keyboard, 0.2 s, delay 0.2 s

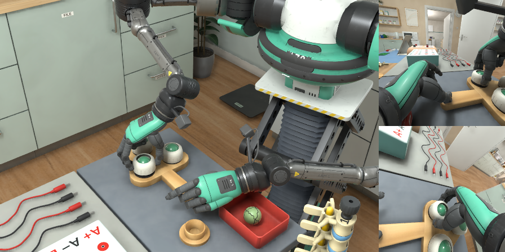R -107 718 852, 1 100 -1, -98 0 -20, 50, tips 16 12 124, 24 77 125, 6 77 125, -11 43 56, -22 42 51. L -11 726 752, -72 64 29, 63 40 67, 35, tips 20 -13 122, 15 -83 126, 7 -44 74, -10 -41 66, -22 -39 59. Base. Camera 767, 1 58 81, 100 -1 0

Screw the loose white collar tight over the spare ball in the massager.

R> d1 e12 x1 thumb 2 -8 0 index 0 3 0 middle 0 5 1 L> z13
